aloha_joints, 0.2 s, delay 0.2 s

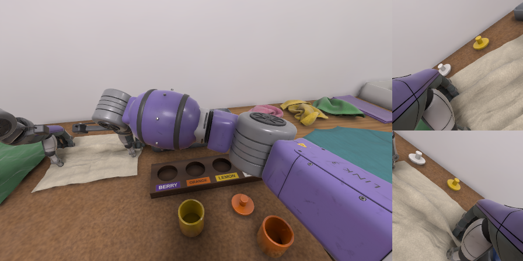R joints 116 1 -80 72 43 -82 70, 633 104 16, 0 1 -100, 100 1 0, 23, tips 16 27 126, 21 65 125, 4 65 125, -13 65 121. L joints 118 59 -83 88 65 -58 35, 650 315 14, 0 0 -100, -100 0 0, 53, tips 16 -12 124, 21 -79 125, 4 -80 125, -13 -78 122. Torso joints 268. Base. Head -12 35. Camera 211 -18 367, 80 -16 -58, -20 -98 0
[2.057, 1.021, -1.452, 1.529, 1.143, -1.007, 0.612, 0.55, 0.016, -0.012, 0.124, 0.021, -0.079, 0.125, 0.004, -0.080, 0.125, -0.013, -0.078, 0.122, 2.028, 0.021, -1.400, 1.255, 0.758, -1.434, 1.214, 0.24, 0.016, 0.027, 0.126, 0.021, 0.065, 0.125, 0.004, 0.065, 0.125, -0.013, 0.065, 0.121, 0.268, 0.000, 0.000, 0.000, -0.202, 0.618]

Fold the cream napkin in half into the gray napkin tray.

[2.053, 1.018, -1.454, 1.524, 1.143, -1.004, 0.611, 0.39, 0.017, -0.015, 0.124, 0.021, -0.078, 0.125, 0.004, -0.078, 0.125, -0.013, -0.078, 0.122, 2.021, 0.021, -1.409, 1.249, 0.743, -1.423, 1.221, 0.12, 0.018, 0.036, 0.124, 0.021, 0.064, 0.125, 0.004, 0.065, 0.125, -0.013, 0.065, 0.122, 0.268, 0.000, 0.000, 0.000, -0.202, 0.619]
